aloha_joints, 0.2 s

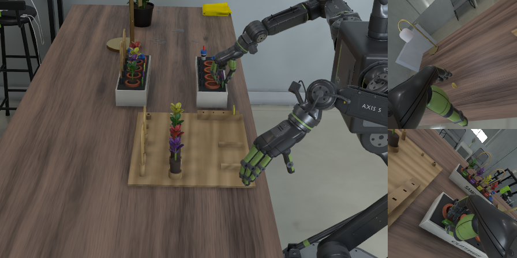R joints 73 95 -90 115 60 -39 35, 413 -452 93, 5 -4 -100, 100 -1 5, 13, tips 15 33 124, 24 61 125, 7 61 125, -10 41 63, -22 39 58. L joints 46 107 -35 128 80 -66 48, 367 421 258, 1 0 -100, -96 -26 0, 96, tips 15 12 123, 21 -106 124, 4 -106 125, -13 -107 122, -28 -104 102. Torso joints 358. Base. Camera 576 1563 1008, -3 -87 -49, -100 1 3
[0.803, 1.863, -0.602, 2.234, 1.401, -1.150, 0.837, 1.00, 0.015, 0.012, 0.123, 0.021, -0.106, 0.124, 0.004, -0.106, 0.125, -0.013, -0.107, 0.122, -0.028, -0.104, 0.102, 1.265, 1.665, -1.572, 2.005, 1.041, -0.677, 0.603, 0.14, 0.015, 0.033, 0.124, 0.024, 0.061, 0.125, 0.007, 0.061, 0.125, -0.010, 0.041, 0.063, -0.022, 0.039, 0.058, 0.358, 0.000, 0.000, 0.000]

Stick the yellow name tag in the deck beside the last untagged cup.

[0.802, 1.863, -0.602, 2.234, 1.401, -1.150, 0.837, 1.00, 0.015, 0.012, 0.123, 0.021, -0.106, 0.124, 0.004, -0.106, 0.125, -0.013, -0.107, 0.122, -0.028, -0.104, 0.102, 1.265, 1.665, -1.572, 2.005, 1.040, -0.677, 0.603, 0.14, 0.015, 0.033, 0.124, 0.024, 0.061, 0.125, 0.007, 0.061, 0.125, -0.010, 0.041, 0.065, -0.021, 0.039, 0.059, 0.358, 0.000, 0.000, 0.000]
